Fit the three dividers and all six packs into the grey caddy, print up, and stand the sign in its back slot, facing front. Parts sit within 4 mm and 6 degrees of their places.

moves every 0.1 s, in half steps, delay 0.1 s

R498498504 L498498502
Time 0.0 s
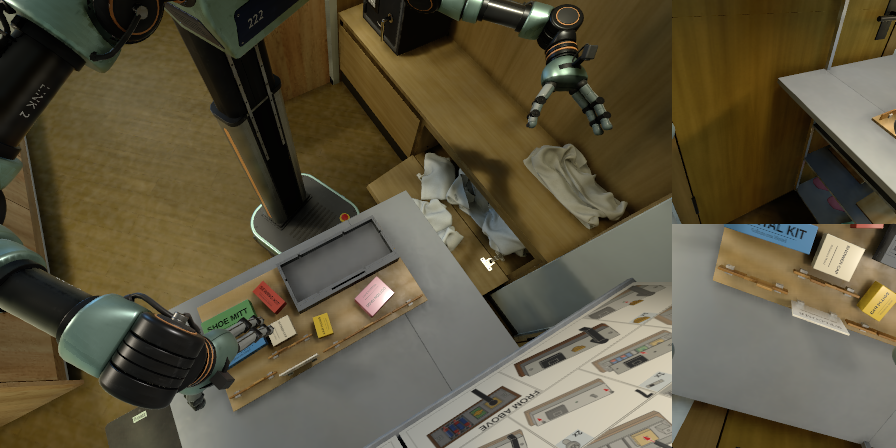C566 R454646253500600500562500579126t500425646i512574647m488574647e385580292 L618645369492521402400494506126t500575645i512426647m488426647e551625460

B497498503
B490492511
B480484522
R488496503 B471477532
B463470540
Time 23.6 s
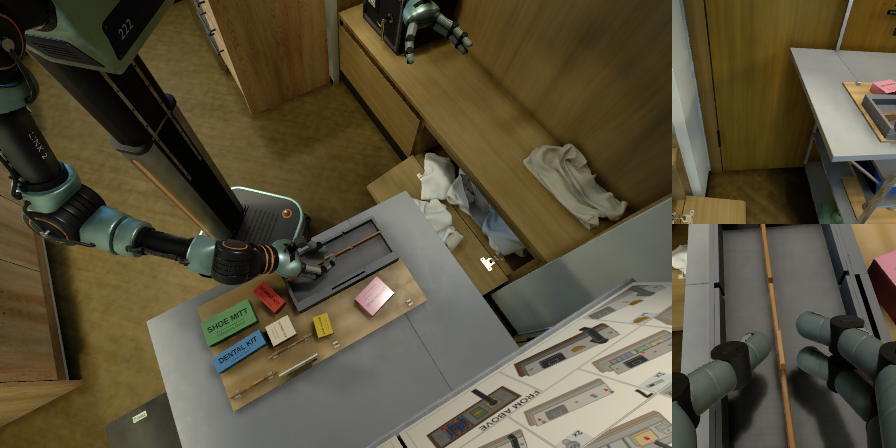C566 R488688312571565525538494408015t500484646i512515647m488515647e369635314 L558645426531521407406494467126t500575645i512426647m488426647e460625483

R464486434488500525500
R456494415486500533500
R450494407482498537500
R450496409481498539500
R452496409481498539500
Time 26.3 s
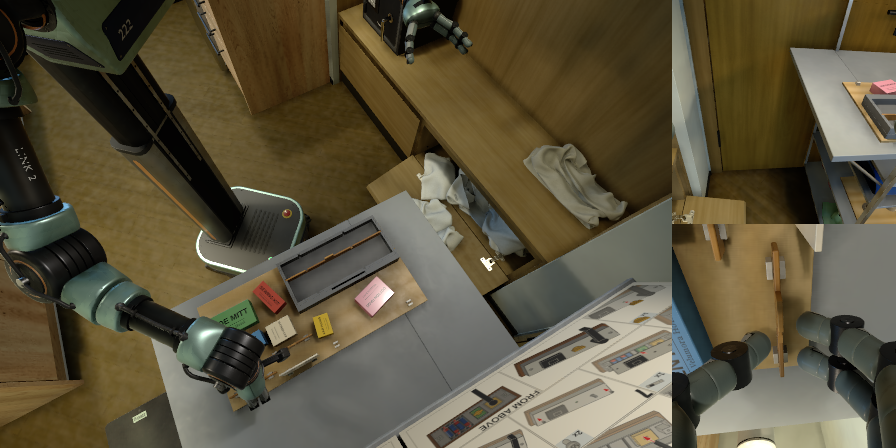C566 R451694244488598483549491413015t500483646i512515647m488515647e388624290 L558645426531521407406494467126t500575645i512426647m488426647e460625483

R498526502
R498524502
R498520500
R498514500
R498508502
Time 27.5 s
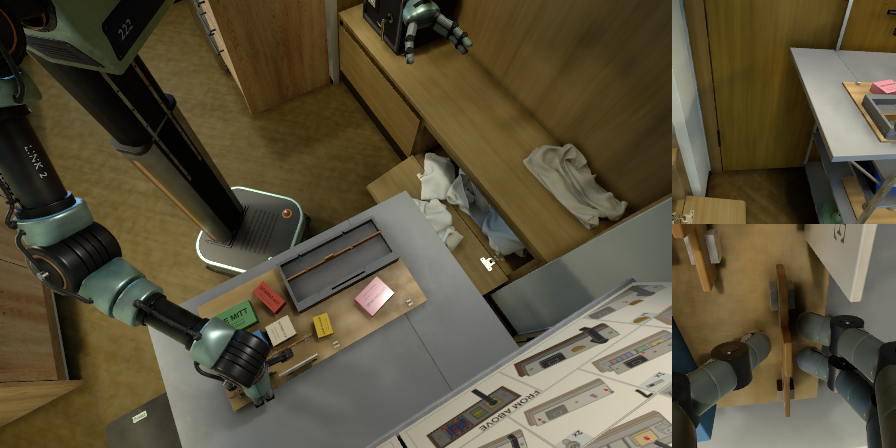C566 R451702244488598483549491413013t500484646i512515647m488515647e391626293 L558645426531521407406494467126t500575645i512426647m488426647e460625483

Rt500505500i500495500m500495500
Rt500505500i500495500m500495500
Rt500505500i500495500m500495500
Rt500503498i500497498m500497498
Rt500509495i500493496m500493496
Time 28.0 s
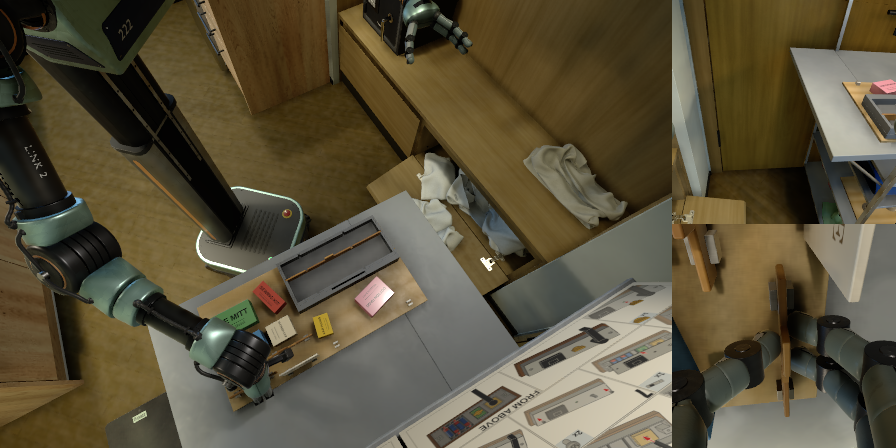C566 R451702244488598483549491413001t500490646i512509647m488509647e391626293 L558645426531521407406494467126t500575645i512426647m488426647e460625483

Rt500516491i500488494m500488494
Rt500517491i500487494m500488494
Rt500516492
hold
hold
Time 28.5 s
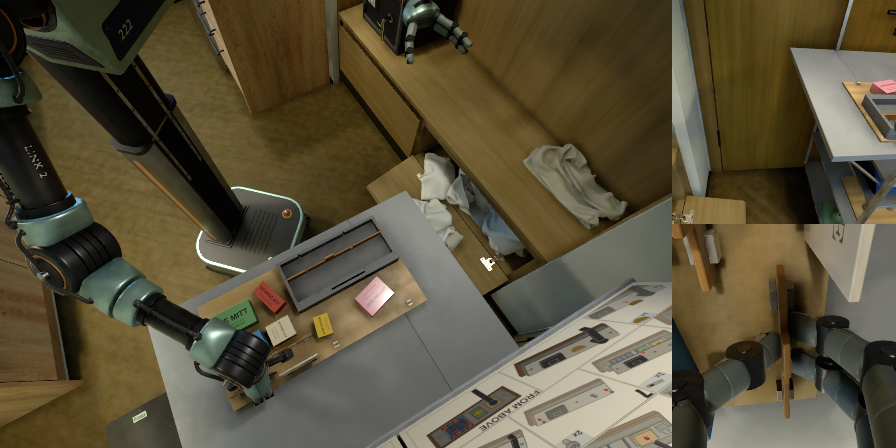C566 R451702244488598483549491413000t500492645i512508646m488507646e391626293 L558645426531521407406494467126t500575645i512426647m488426647e460625483

R498488502m500488495
R500476504500504500500
R507458516500514500500
R516446535500526500500
R528456560500546500500
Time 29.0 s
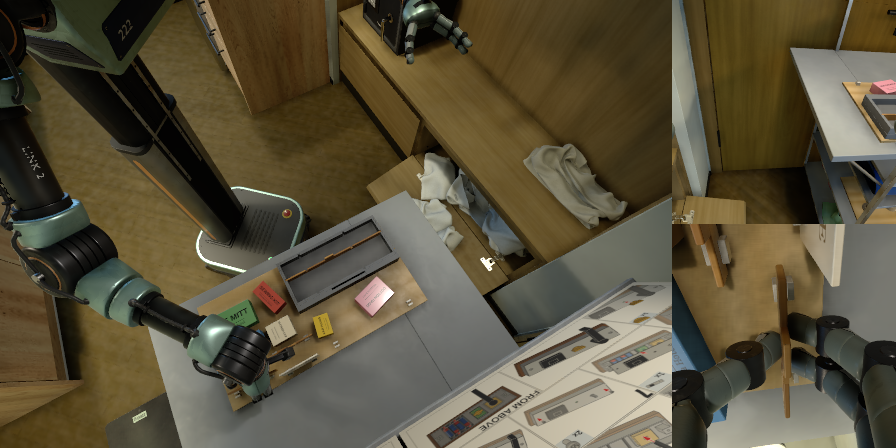C566 R453695247487598484542491410000t500492645i512508646m488508646e390625292 L558645426531521407406494467126t500575645i512426647m488426647e460625483

R539476581500564500500
R546490591500572500500
R548496595500576500500
R546498595500576500500
R544498593502574500500
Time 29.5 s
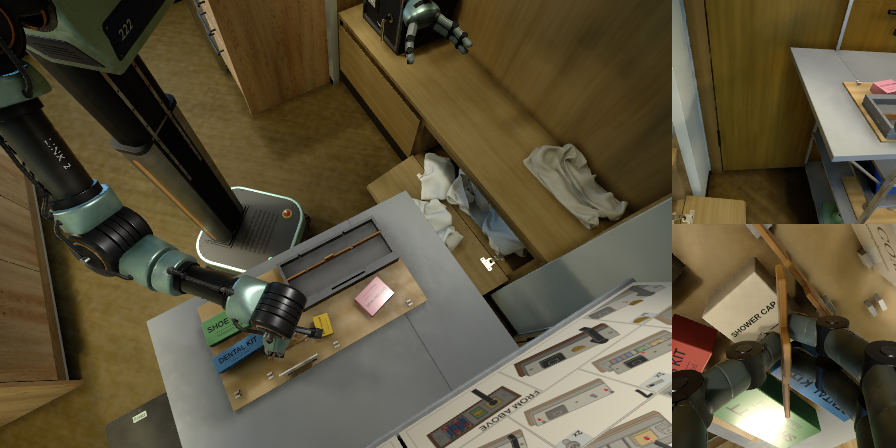C566 R465691272480598496474490404000t500492645i512508646m488508646e403632304 L558645426531521407406494467126t500575645i512426647m488426647e460625483

R542498593502576500500
R544498593500576500500
R542498589500572500500
R537498581500564500500
R524498556500544500500
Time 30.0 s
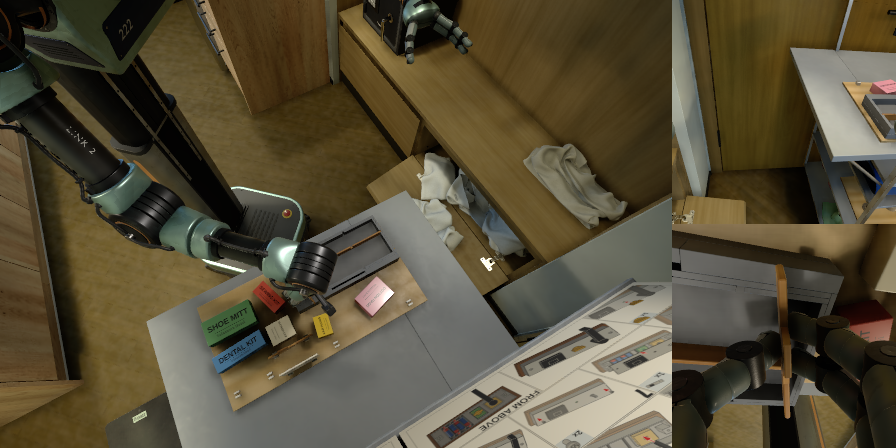C566 R477691295481598509423491437000t500492645i512508646m488508646e411634315 L558645426531521407406494467126t500575645i512426647m488426647e460625483

R514498531500526500500
R503498510502512500500
hold
R498500498500500498500
hold
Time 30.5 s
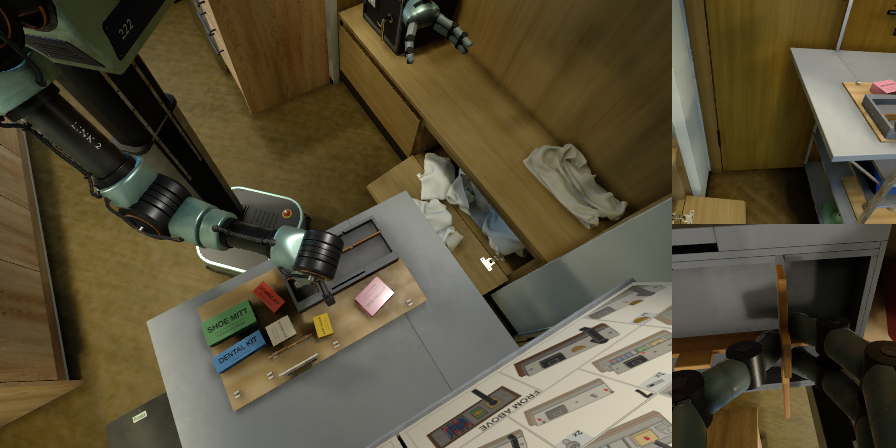C566 R480691301483598512413491452000t500492645i512508646m488508646e414635319 L558645426531521407406494467126t500575645i512426647m488426647e460625483

hold
R496502500496500498500
R494506498494500496500
R494508500494500496500
R496506500
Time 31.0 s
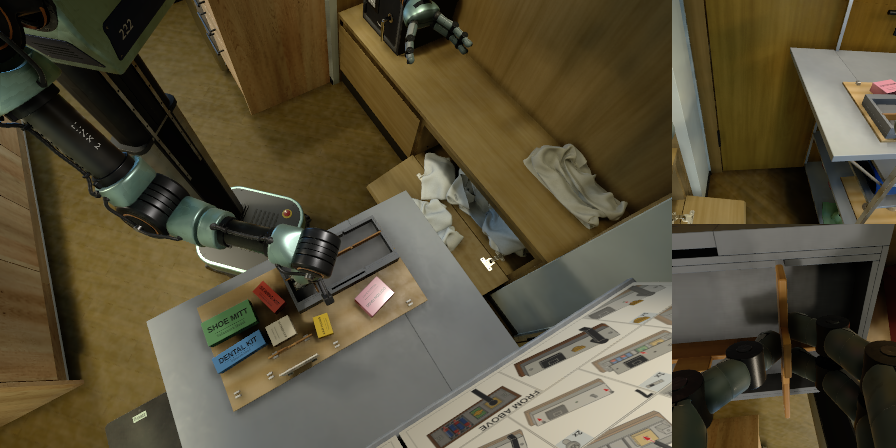C566 R479692301485598509413491452000t500492645i512508646m488508646e412636320 L558645426531521407406494467126t500575645i512426647m488426647e460625483

R498506500
R498506500498500500500
R498504502
R496504504500500500500
R496506502504500502500
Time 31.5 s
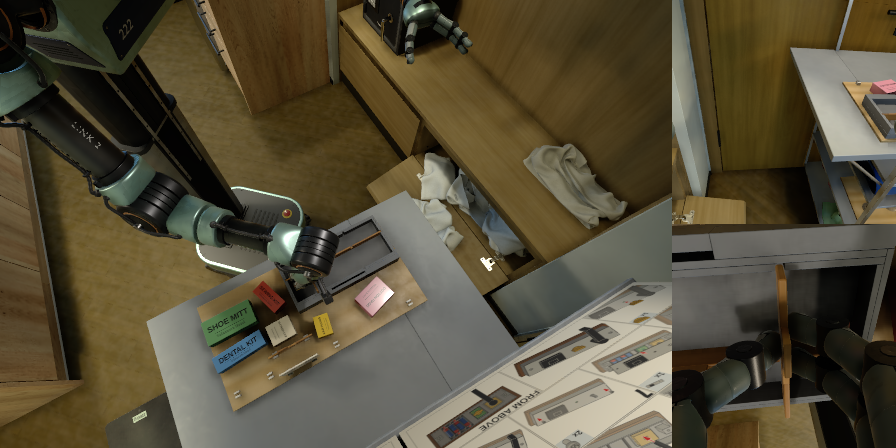C566 R479694301485599508413491452000t500492645i512508646m488508646e412636321 L558645426531521407406494467126t500575645i512426647m488426647e460625483

R498506500508500503500
R498504500
hold
R496498500500500500500
hold
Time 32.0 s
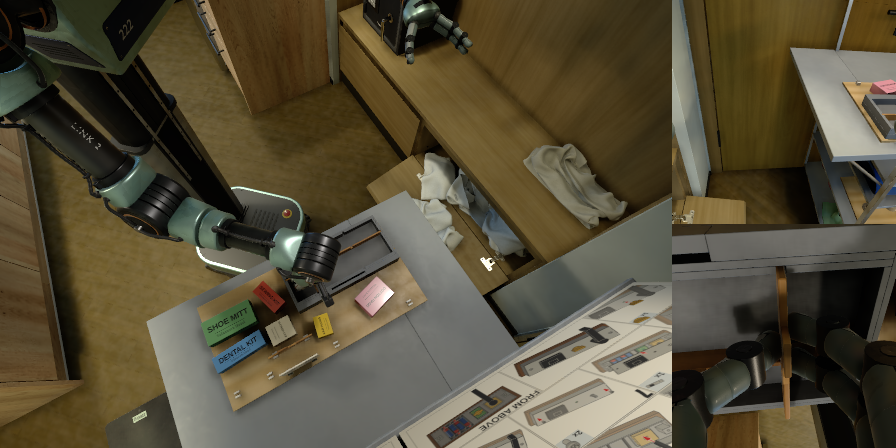C566 R479695301484598512413492452000t500492645i512508646m488508646e413635320 L558645426531521407406494467126t500575645i512426647m488426647e460625483

hold
hold
R498504500502500500500
R498508500502498502500
R498510500
R498510502500500500500
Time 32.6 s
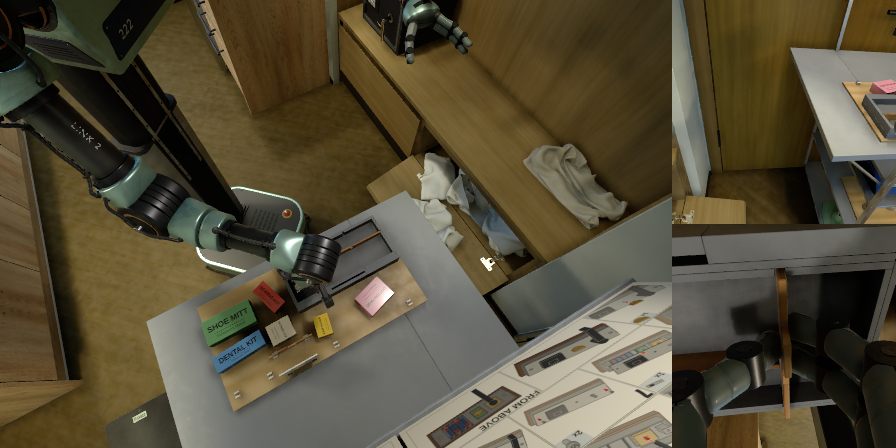C566 R479696301483598512413491451000t500492645i512508646m488508646e414635320 L558645426531521407406494467126t500575645i512426647m488426647e460625483

R498510502
R498508500
hold
hold
Rt500511495i500490496m500490496
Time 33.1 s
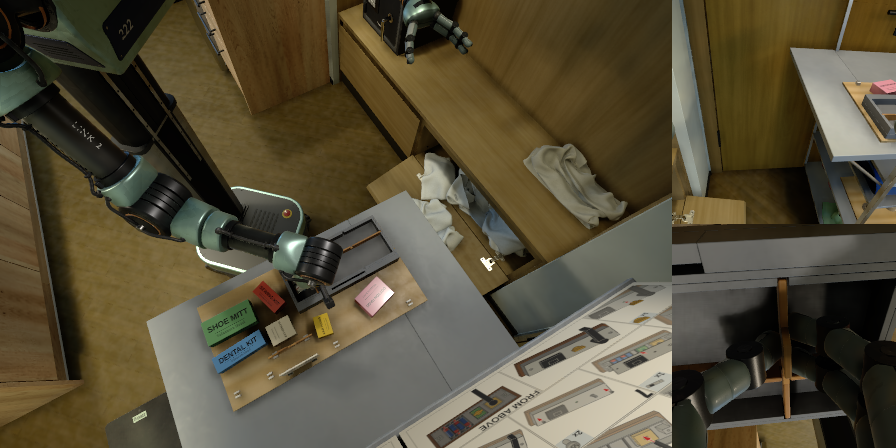C566 R479699301483598513413491451000t500492645i512508646m488508646e414635320 L558645426531521407406494467126t500575645i512426647m488426647e460625483

Rt500504499i500497499m500497499
Rt500499500i500501500m500501500
Rt500498500i500502500m500502500
Rt500497500i500503500m500503500
Rt500496500i500504500m500504500
hold
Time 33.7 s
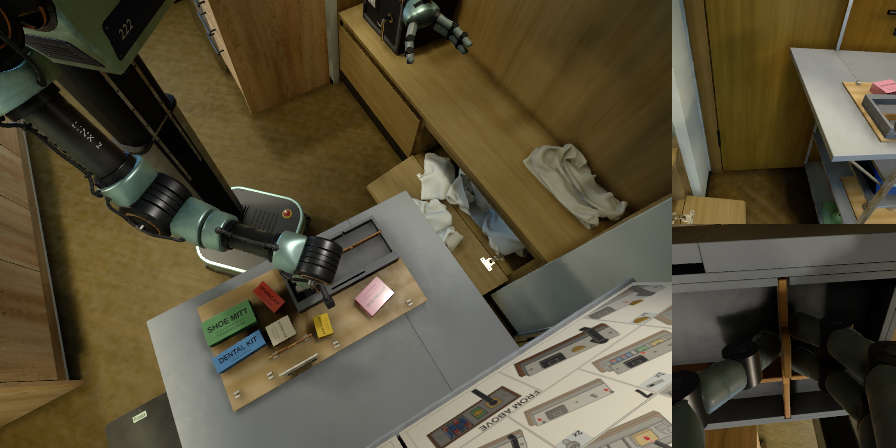C566 R479699301483598512413491451004t500489645i512510647m488510647e414635320 L558645426531521407406494467126t500575645i512426647m488426647e460625483

Rt500497500i500503500m500503500
hold
hold
Rt500499500
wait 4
R496498500
hold
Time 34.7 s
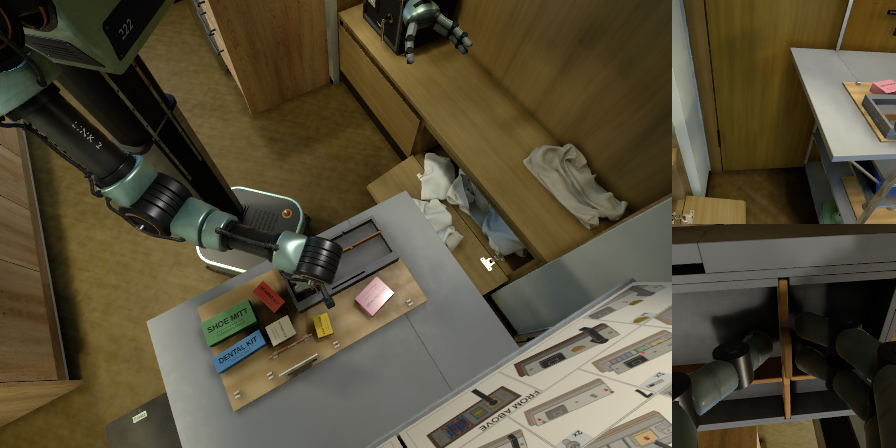C566 R479699301483598512413491451012t500485645i512514647m488514647e414635320 L558645426531521407406494467126t500575645i512426647m488426647e460625483

hold
hold
R498490500t500492500i500508500m500509500
R498476500t500485500i500515500m500515500
R496458498i500514500
R492446495500496500500
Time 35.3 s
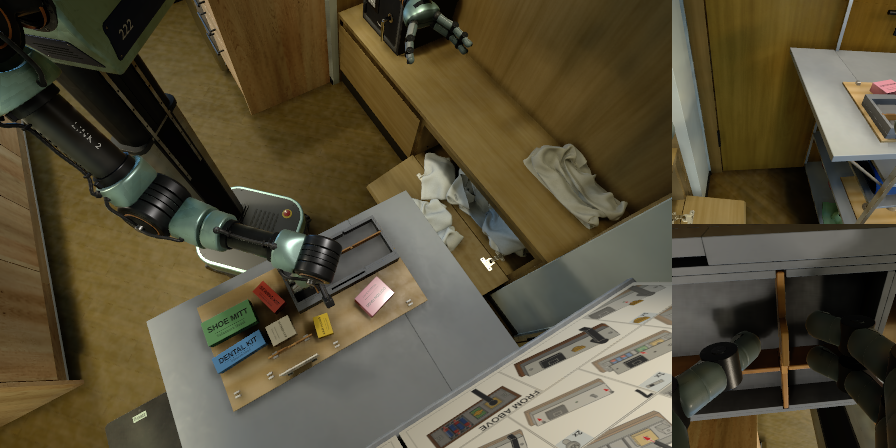C566 R479695301483598512413491451032t500475646i512524647m488524647e413635320 L558645426531521407406494467126t500575645i512426647m488426647e460625483

R479458483500480498500
R462476467498462496500
R443490448498446494500m500501500
R430496435499432492500
R427498429499426490500
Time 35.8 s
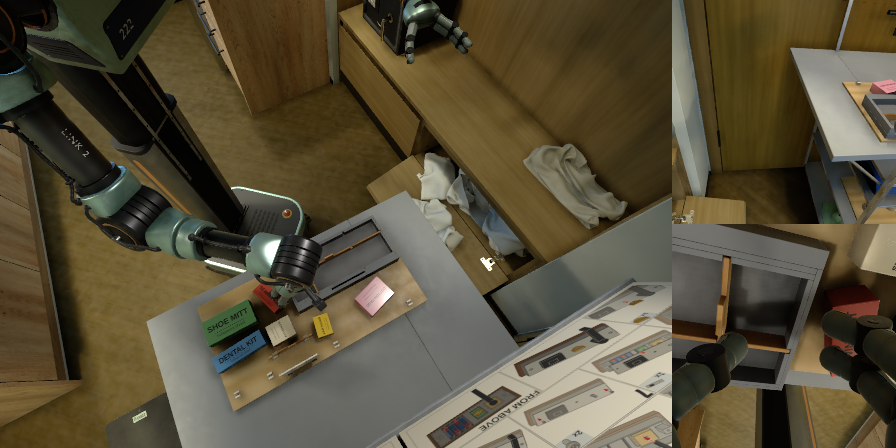C566 R468688290485599504439494421043t500470645i512530647m488529647e400635311 L558645426531521407406494467126t500575645i512426647m488426647e460625483

R427498429499426490500
R425498429501426490500
R426500431503426490500
R425502429503424490500
R428506431505428490500
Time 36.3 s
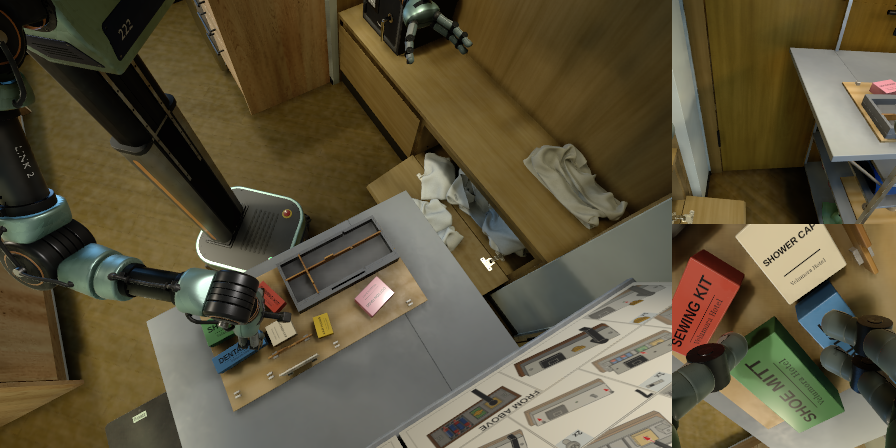C566 R448688271494600497505497400043t500470645i512530647m488529647e374623290 L558645426531521407406494467126t500575645i512426647m488426647e460625483

R430510433507430492500
R436510438506434494500
R455506455504454496500
R476502476502476496500
R489500491500490498500
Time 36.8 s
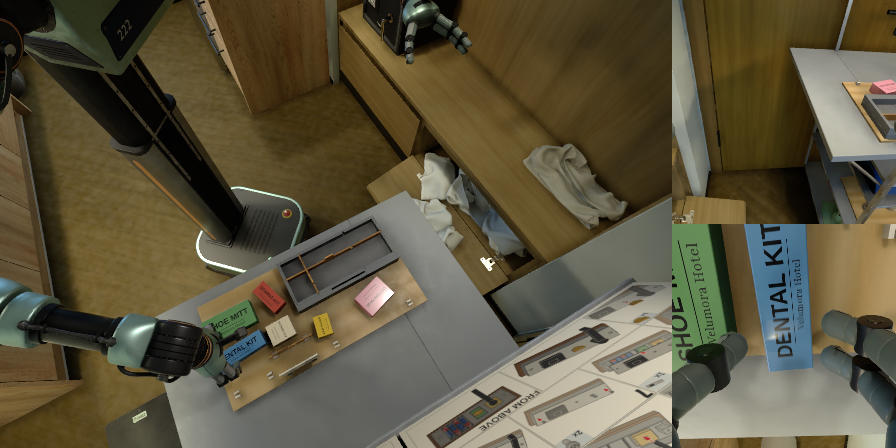C566 R435690257500600500550500413043t500470645i512530647m488529647e363605278 L558645425531521407406494467126t500575645i512426647m488426647e460625483

hold
hold
hold
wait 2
R498500504
hold
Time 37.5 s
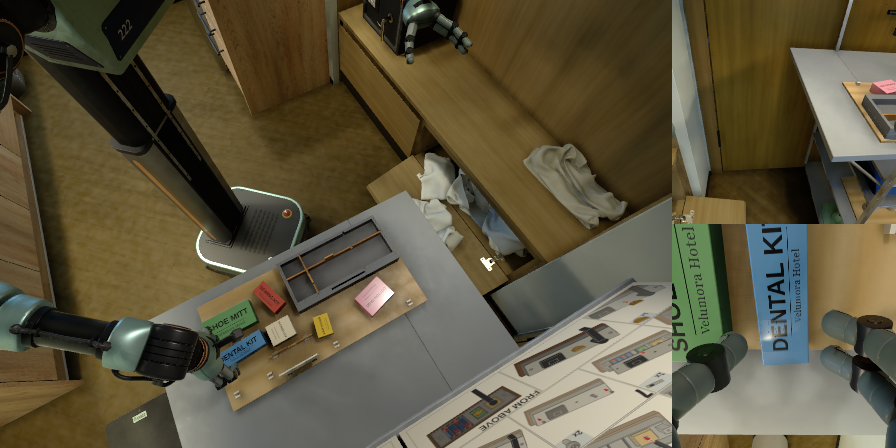C566 R434691257500600500552500415043t500470645i512530647m488529647e362603277 L558645426531521407406494467126t500575645i512426647m488426647e460625483

hold
hold
R498508502500498500500
R498518502
R498522502500498500500
R500520502
